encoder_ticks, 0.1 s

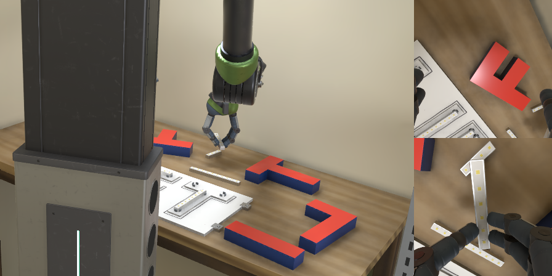R joints -1 20 68 36 -99 70, 575 -152 83, 4 -3 -100, 37 -93 5, 8, tips 0 -13 144, 12 13 146, -12 12 146. L joints -1 18 87 37 -76 118, 656 146 203, 16 -5 -99, 48 -87 12, 126, tips 0 75 145, 12 -74 147, -12 -74 147. Torso joints 816. Base. Camera -1159 -366 796, 92 14 -38, 18 -98 7
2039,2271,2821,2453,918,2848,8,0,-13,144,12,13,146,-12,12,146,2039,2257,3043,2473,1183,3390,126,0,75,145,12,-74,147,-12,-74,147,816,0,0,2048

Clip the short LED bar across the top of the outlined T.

2041,2265,2830,2454,916,2847,0,0,2,138,12,0,141,-12,0,141,2037,2252,3053,2470,1182,3393,126,0,75,145,12,-74,147,-12,-74,147,816,-42,-21,2048
